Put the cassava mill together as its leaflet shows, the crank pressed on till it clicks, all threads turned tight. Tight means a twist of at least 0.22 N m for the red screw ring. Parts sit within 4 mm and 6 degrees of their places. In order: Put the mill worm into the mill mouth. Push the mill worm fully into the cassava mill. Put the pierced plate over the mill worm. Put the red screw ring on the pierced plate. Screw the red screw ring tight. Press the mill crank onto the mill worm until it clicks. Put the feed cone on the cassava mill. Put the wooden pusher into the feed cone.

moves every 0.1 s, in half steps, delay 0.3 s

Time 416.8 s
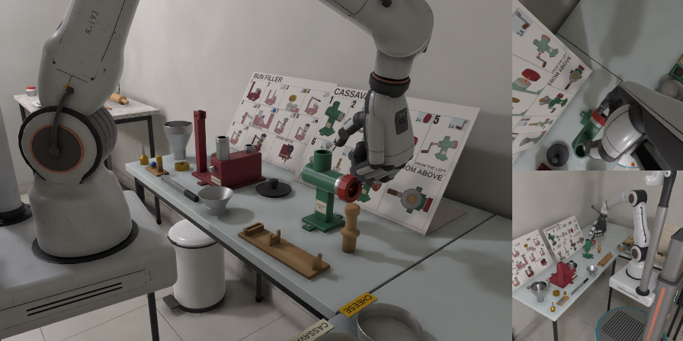C520 R551566447460562568549577459046t521520676i521612677m509562605r486557593l470555585e463459405

R479536493
R471526487i500499500
R466516483
R465504480
R463492479i499497500
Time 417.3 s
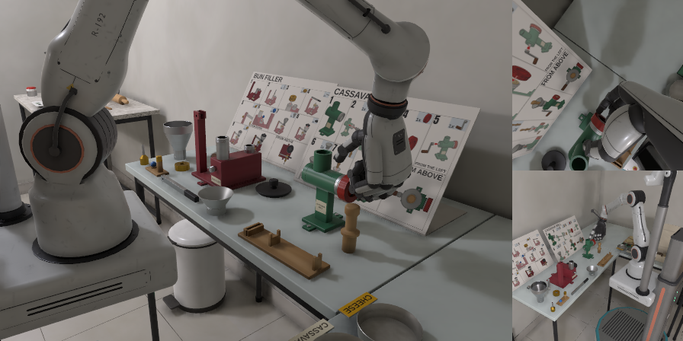C520 R549575446460561568549577459046t522520676i522613678m509562605r486557593l470555585e464460404

R469480482
R475470487
R486464496
R495460502
R505462509i500495500
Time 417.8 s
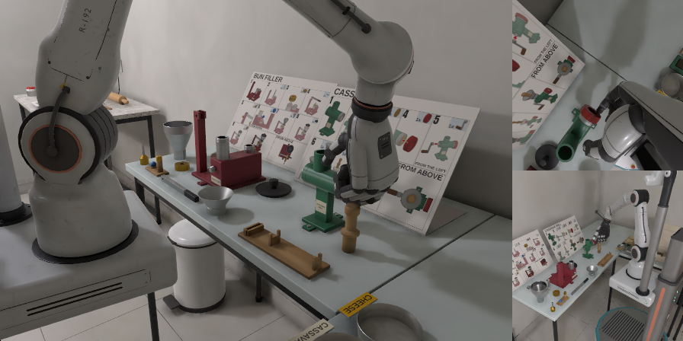C520 R542572440461562568549577459047t521520676i521615678m509562605r486557593l470555585e457457403

R515464516i500494500
R522476523
R527486528i501494500
R529500528
R527512528i502494500
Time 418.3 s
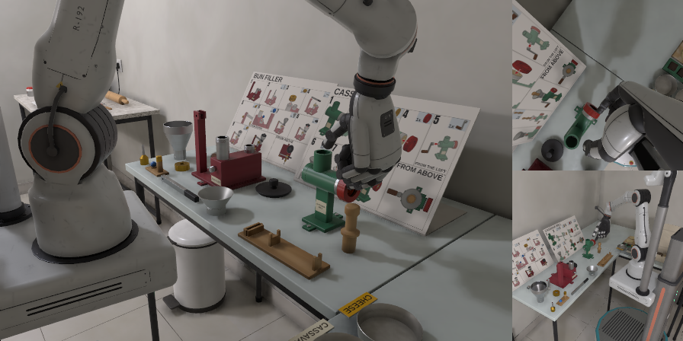C520 R544563442460562568549577459047t521520676i520614678m509562605r486557593l470555585e455456403

R522524523
R514532517
R504536511
R496540505
R484538497i501498500
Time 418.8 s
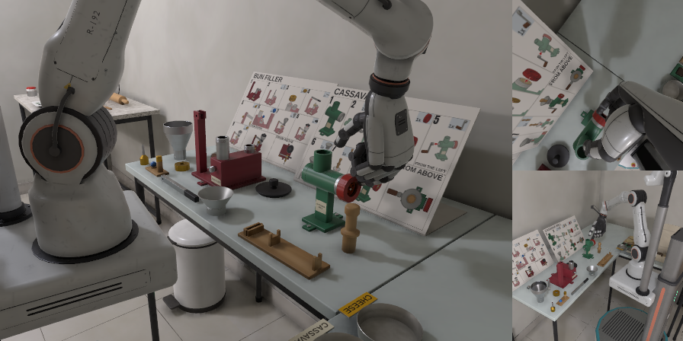C520 R551567448460562567549577459045t521520676i521611678m509562605r486557593l470555585e463459405

R474532490
R468520483
R463510479i500498500
R463496479
R466484483i499497500
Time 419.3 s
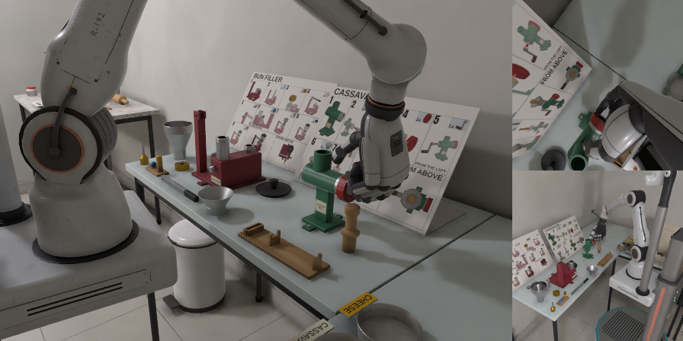C520 R548575445460562568550577459046t522520676i522612678m509562605r486557593l470555585e464460404

R475474487
R484468493
R490478498
R495492502
Ri500494500
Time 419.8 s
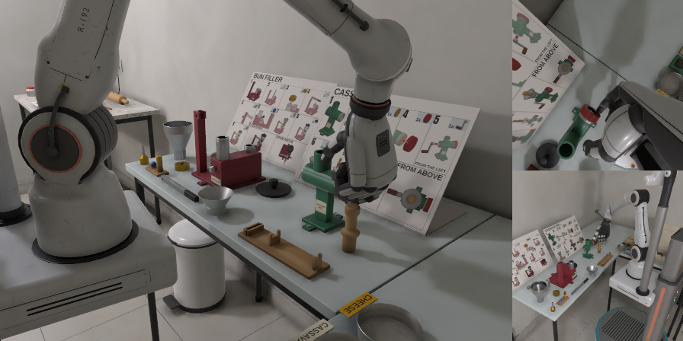C520 R542571441461562568549577459047t521520676i521615678m509562605r486557593l470555585e456457403

hold
R497496503
R497482503
R498468505i500493500
R505464513
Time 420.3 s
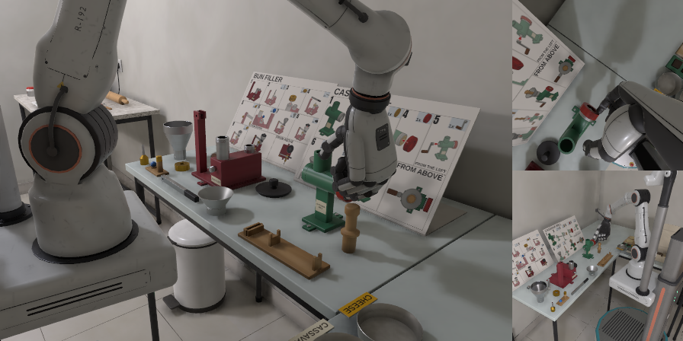C520 R541570441460562568549577459047t521520676i521615678m509562605r486557593l470555585e455456403

R515470520
R523482526i501491499
R529492528
R527506528
R523518528i502493500
